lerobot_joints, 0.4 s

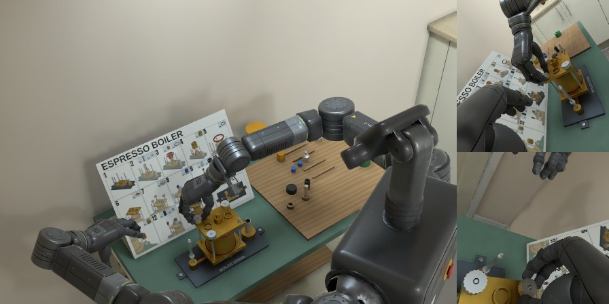R joints 80 31 -84 93 66 -53 22, 541 -31 153, 2 3 -100, 72 70 3, 14, tips 15 33 124, 24 63 125, 5 61 124, -10 43 56, -22 42 51. L joints 78 22 -45 31 103 -98 -87, 597 195 208, -4 -28 -96, 10 95 -28, 96, tips 15 12 123, 21 -106 124, 4 -106 125, -13 -107 122, -28 -104 102. Torso joints 291. Base. Camera -147 727 1281, 45 -60 -66, -83 -56 -6
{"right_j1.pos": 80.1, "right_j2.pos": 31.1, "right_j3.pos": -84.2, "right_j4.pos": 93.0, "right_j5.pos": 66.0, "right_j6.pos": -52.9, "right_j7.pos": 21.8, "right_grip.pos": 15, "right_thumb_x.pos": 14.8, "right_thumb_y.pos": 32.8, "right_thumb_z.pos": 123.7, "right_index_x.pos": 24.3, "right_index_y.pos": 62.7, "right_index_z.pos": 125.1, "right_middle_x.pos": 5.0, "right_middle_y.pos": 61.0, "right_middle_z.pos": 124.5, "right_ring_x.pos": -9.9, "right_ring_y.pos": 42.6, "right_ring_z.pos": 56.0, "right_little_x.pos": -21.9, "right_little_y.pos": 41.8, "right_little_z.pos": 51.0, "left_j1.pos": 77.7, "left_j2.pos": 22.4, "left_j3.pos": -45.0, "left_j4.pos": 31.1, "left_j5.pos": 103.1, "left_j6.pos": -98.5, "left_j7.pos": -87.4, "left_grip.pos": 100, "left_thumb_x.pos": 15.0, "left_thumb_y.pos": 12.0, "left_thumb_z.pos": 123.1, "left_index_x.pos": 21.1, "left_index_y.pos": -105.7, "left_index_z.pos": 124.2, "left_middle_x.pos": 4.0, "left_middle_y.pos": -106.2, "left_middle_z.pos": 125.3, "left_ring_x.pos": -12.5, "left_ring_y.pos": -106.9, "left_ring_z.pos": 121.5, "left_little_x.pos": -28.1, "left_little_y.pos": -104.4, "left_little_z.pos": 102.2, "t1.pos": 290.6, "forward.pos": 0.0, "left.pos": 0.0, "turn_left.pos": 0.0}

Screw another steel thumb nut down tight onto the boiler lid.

{"right_j1.pos": 74.8, "right_j2.pos": 28.0, "right_j3.pos": -78.4, "right_j4.pos": 97.7, "right_j5.pos": 46.4, "right_j6.pos": -67.8, "right_j7.pos": 49.1, "right_grip.pos": 0, "right_thumb_x.pos": 22.0, "right_thumb_y.pos": 60.0, "right_thumb_z.pos": 112.4, "right_index_x.pos": 20.9, "right_index_y.pos": 45.8, "right_index_z.pos": 118.3, "right_middle_x.pos": 5.7, "right_middle_y.pos": 48.0, "right_middle_z.pos": 118.1, "right_ring_x.pos": -10.1, "right_ring_y.pos": 42.6, "right_ring_z.pos": 55.9, "right_little_x.pos": -21.2, "right_little_y.pos": 41.1, "right_little_z.pos": 51.2, "left_j1.pos": 77.7, "left_j2.pos": 22.3, "left_j3.pos": -45.0, "left_j4.pos": 30.8, "left_j5.pos": 103.0, "left_j6.pos": -98.4, "left_j7.pos": -87.7, "left_grip.pos": 100, "left_thumb_x.pos": 15.0, "left_thumb_y.pos": 12.0, "left_thumb_z.pos": 123.1, "left_index_x.pos": 21.1, "left_index_y.pos": -105.7, "left_index_z.pos": 124.2, "left_middle_x.pos": 4.0, "left_middle_y.pos": -106.2, "left_middle_z.pos": 125.3, "left_ring_x.pos": -12.5, "left_ring_y.pos": -106.9, "left_ring_z.pos": 121.5, "left_little_x.pos": -28.1, "left_little_y.pos": -104.4, "left_little_z.pos": 102.2, "t1.pos": 291.9, "forward.pos": 0.0, "left.pos": 0.1, "turn_left.pos": 0.0}
